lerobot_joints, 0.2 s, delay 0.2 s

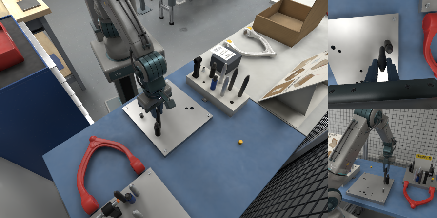R joints 18 29 21 100 -13 53 -5, 570 -26 146, 0 0 -100, 22 -98 0, 18. Torso joints 507. Camera 934 -163 711, -53 24 -81, 47 88 -4
{"j1.pos": 18.4, "j2.pos": 29.3, "j3.pos": 20.5, "j4.pos": 100.0, "j5.pos": -12.5, "j6.pos": 52.9, "j7.pos": -5.2, "grip.pos": 16, "t1.pos": 507.4}

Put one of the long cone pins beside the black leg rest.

{"j1.pos": 18.2, "j2.pos": 30.1, "j3.pos": 20.2, "j4.pos": 100.5, "j5.pos": -12.8, "j6.pos": 51.6, "j7.pos": -5.0, "grip.pos": 0, "t1.pos": 507.5}
